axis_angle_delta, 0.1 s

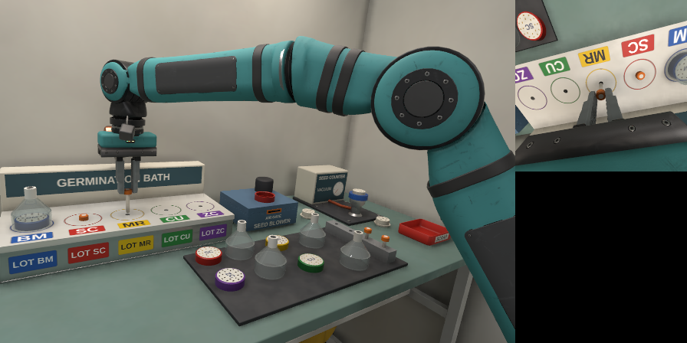R 858 393 133, 0 0 -100, 4 100 0, 17. Base. Camera 138 581 354, 78 -59 -22, -58 -81 9

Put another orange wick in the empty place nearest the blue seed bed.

position: 0.0 0.0 -1.7; rotation: 0.70 -0.71 -0.08 0.1; gripper: 1.2
base: 0.0 0.0 0.0
